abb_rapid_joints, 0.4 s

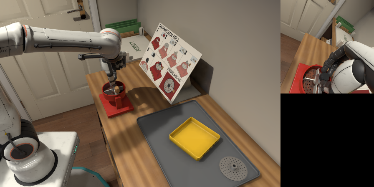R joints -36 -5 116 21 66 -99, 350 367 170, 1 0 -100, -13 99 0, 21, tips 20 44 176, 33 86 178, 9 86 178, -15 61 79, -31 59 72. Torso joints 395. Camera 528 -448 786, -4 75 -66, 100 2 -4
MoveAbsJ [-35.9,-5.3,116.2,21.3,66.1,-98.7], vmax, fine, tool0;
g_MoveTo 20.8;
Set_thumb [19.8,43.7,175.9];
Set_index [33.1,85.8,177.6];
Set_middle [8.5,85.8,177.9];
Set_ring [-14.7,60.9,79.3];
Set_little [-31.2,59.5,72.0];
Set_torso [395.4];

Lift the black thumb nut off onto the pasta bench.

MoveAbsJ [-35.6,8.8,100.4,7.8,96.7,-138.5], vmax, fine, tool0;
g_MoveTo 6.2;
Set_thumb [21.1,54.4,173.9];
Set_index [32.4,81.4,176.6];
Set_middle [8.3,78.8,175.3];
Set_ring [-15.1,61.4,78.9];
Set_little [-30.3,59.1,72.4];
